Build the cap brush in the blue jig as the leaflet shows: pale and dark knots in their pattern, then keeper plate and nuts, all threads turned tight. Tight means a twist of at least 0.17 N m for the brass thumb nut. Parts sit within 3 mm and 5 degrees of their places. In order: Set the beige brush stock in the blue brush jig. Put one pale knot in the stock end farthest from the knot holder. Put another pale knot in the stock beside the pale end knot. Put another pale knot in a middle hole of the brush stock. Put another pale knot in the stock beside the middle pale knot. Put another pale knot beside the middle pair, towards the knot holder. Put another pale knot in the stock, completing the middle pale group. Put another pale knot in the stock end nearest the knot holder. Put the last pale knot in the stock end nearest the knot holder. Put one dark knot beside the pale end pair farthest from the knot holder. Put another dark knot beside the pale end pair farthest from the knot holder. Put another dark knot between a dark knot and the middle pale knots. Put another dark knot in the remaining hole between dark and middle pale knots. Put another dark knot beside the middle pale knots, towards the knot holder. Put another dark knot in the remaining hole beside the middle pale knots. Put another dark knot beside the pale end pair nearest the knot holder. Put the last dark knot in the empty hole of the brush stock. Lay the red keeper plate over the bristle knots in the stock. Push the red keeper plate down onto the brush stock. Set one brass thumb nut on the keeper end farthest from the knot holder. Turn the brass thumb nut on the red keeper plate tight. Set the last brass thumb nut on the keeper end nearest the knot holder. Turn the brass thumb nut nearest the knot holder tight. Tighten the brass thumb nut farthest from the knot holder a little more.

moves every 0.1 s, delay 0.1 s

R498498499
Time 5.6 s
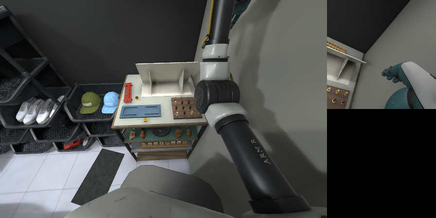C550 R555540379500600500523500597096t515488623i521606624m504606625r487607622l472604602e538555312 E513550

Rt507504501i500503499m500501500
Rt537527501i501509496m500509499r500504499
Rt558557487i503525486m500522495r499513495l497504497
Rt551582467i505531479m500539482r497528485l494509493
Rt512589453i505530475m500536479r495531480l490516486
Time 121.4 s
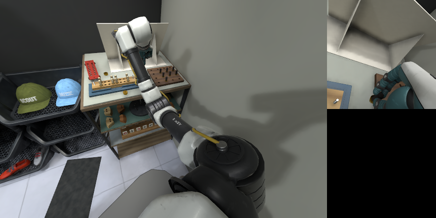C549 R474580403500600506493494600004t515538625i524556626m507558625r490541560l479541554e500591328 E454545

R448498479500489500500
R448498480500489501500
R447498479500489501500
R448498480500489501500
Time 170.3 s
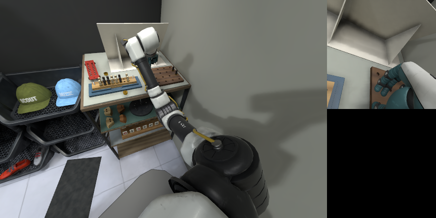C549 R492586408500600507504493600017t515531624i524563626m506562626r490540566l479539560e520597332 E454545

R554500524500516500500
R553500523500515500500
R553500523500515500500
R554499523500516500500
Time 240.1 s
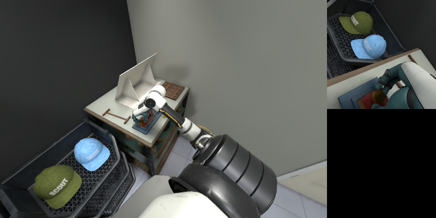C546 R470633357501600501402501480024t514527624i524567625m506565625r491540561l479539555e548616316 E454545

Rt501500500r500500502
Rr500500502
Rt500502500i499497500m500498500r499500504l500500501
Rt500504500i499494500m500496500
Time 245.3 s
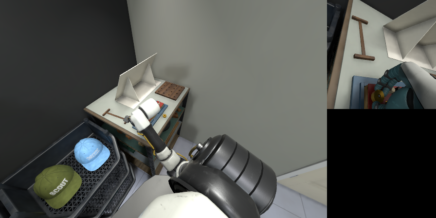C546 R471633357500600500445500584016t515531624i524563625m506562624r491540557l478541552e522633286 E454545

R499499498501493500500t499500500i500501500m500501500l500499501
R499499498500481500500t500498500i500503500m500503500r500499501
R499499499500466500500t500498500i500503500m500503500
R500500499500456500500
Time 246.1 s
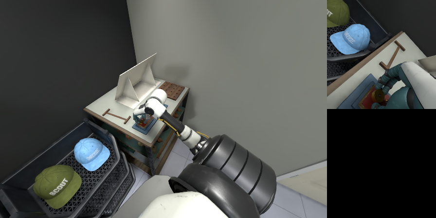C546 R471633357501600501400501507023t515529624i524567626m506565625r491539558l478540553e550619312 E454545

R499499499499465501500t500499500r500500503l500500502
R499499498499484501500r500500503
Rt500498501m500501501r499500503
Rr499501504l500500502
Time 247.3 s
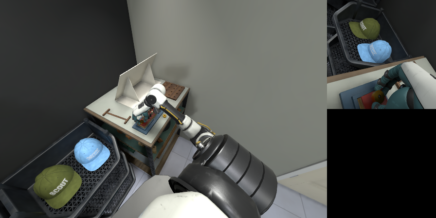C546 R471633357500600501400500496017t515531624i524563626m506563625r490540565l479539558e551617314 E454545

R500499497500553500500t502521493r500500497l501501497
R499499498501551500500r500500497l501501498
R499499498501550500500i498487496l501501498
R499499498501549500500r500500497l500500498
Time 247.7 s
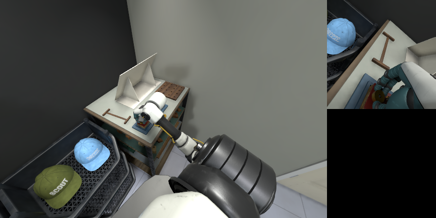C546 R471633357500600500421500562015t514532624i525563625m505562625r490540561l479540555e537630296 E454545

R499499498501537499500t503520493l500500498
R499499498501519499500i497488496r500501497l500500498
hold
hold
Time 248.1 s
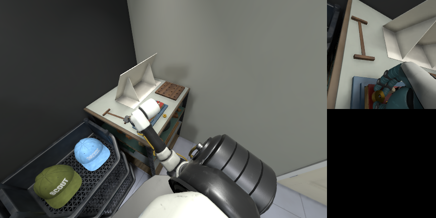C546 R471633357500600501446499584015t514532624i525562626m505562625r490541558l479540552e522633285 E454545

Rt504520493r500501498l500501499
R499499498500499499500t503514495i498491497m500494497r500501499
R499499498500495499500t501504499i499498499m500498499r499500500l501500500
R499499498500488500500t500499500i500501500m500501500r500499501l500499501
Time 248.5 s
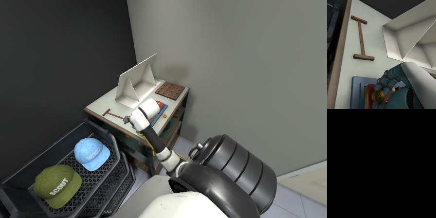C546 R471633357500600500445500583016t514532624i525563626m505562625r490541557l479541552e522633286 E454545

R500499499500474500500t500497500i500503500m500503500
R500500499500461500500t499497500i500503500m500504500
R500500499500453500500
R499500498500451500500m500501500
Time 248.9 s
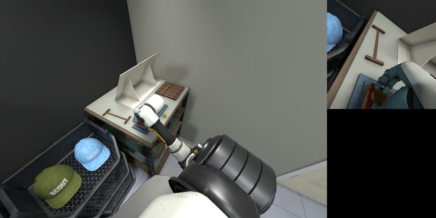C546 R471633358501600501413500550023t514528624i525566626m505566625r490540558l478540552e542627300 E454545

R498500498499448500500t500499500i500502500r500500501l501500501
R498499498499445500500i500501500r500500502
R499498498499453501500l500500502
R499498498500473501500t501499500i499500500m501501500r500500502l500500503
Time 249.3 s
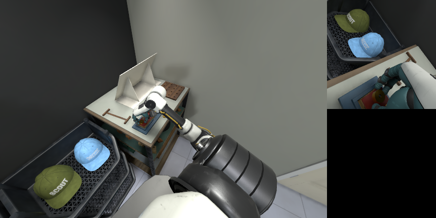C546 R471633357501600501401501484024t514528624i525568626m505566625r490540560l479540554e549616316 E454545

R499499498500490501500r500500502l500500503
Rr500500502l500500503
Rr500500502
Rt500504501i500494500m500496501r500500504l501499503
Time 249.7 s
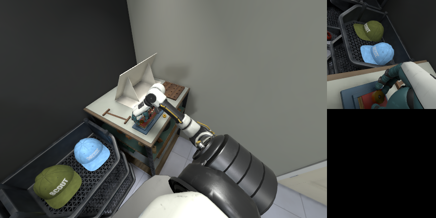C546 R471633357500600501403500475026t515527624i524568626m506567625r490540562l478540557e549615317 E454545

Rr500500504
R500501499t500504500i500494499m500496500
R500501499500501500500t500501500i500498500m500494500
R500501499500503500500t501506498i499496499m500497499
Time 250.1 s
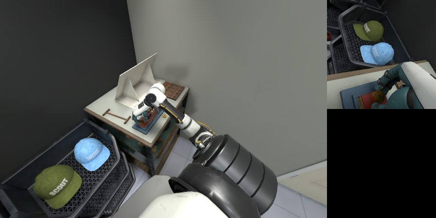C546 R471633357500600501403500476019t515529625i524563626m506563626r490540566l479539559e549615317 E454545

R500501498500521499500t501515496i498492498m500494497r500500498l500501498
R500501498500542499500t502523492i498488496m500491495r500500497l500500497
R500500497500553500500t502524492i498487496m499489495
R499500497501553501500r500500497l501500497
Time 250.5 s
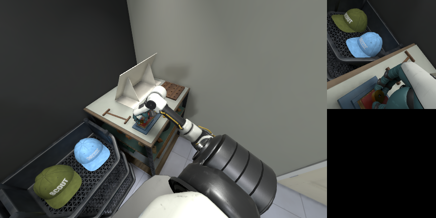C546 R471633357501600500402501521016t514532624i524563626m506562625r490540563l479539557e550620309 E454545

R499500498501551501500t504522492r500500497
R499500498501550500500l501501498
R499499498500546499500r500500497l500500498
R499499497500530499500
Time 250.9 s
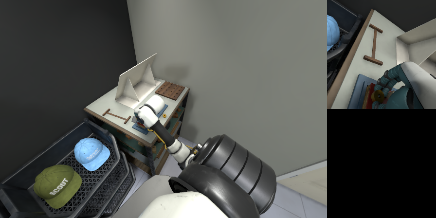C546 R471633358499600500437500577016t515532624i524563626m505561625r491540560l479540554e528632289 E454545

R499500498501513499500i497487495m500491496r500500497l500500498
hold
Rt502515495i498490496m500494497r499501498l500501498
R499499498t502516495
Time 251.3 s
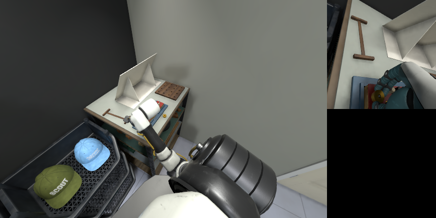C546 R471633357500600501446499584016t515532624i524563625m506562625r490540558l479540552e522633285 E454545

R499499498500498500500t501509498i499494499m500497499l500501500
R499499498500494500500t500501500i500500501m500499500r501499501l500499501
R499500498500483500500t500498500i500502500m500502500l500499501
R499500499500468500500t500496500i500504500m500504500
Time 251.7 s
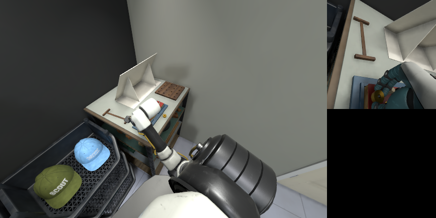C546 R471633358500600501438500578019t515530625i524564626m506562625r491540558l478540552e526632288 E454545

R499500499500457500500m500504500
R500499498500452500500
R499500497500451500500r499500503l500500503
R499500498499448500500m500501500
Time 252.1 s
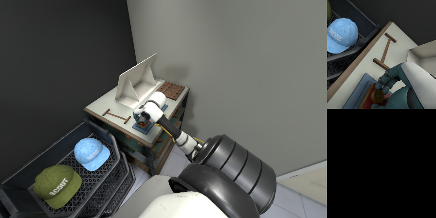C546 R471633357501600501404501528025t515527625i524567626m506566625r491540559l478539553e548623307 E454545

R498499498499446500500i500500499
R499498499499460501500r500501504l500500502
R498498498500481501500
R500499498m501500500r500501503l501500502
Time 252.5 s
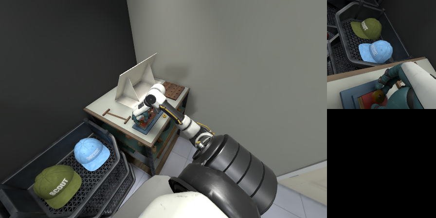C546 R471633357500600501403501476026t515527625i524567625m506567625r490540563l478539556e549615317 E454545

Rr500500502
Rr500500502l500500502
Rt500506500i500496500m500495500l500500502
hold
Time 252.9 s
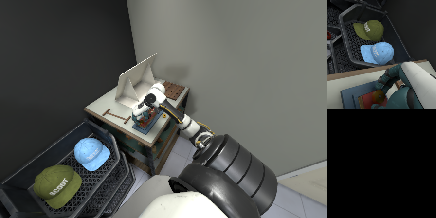C546 R471633357500600501403501476024t515527625i524567625m507566625r490540566l478539558e548615317 E454545

Ri500496500m500495500
R499500498500501500500t500500499i500496500m500500499
R500500498500509500500t500507498i499498499m500496498
R500501498500530500500t501516495i499495498m499492497r500500497l500500498
